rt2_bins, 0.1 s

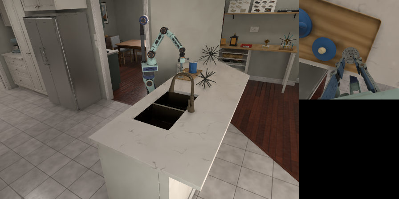R 415 -213 1013, 0 1 -100, -10 -100 -1, 34. Base. Camera -213 -2646 1852, 6 89 -45, 99 -9 -5

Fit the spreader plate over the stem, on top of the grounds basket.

0 126 127 121 128 128 128 192 128 128 128
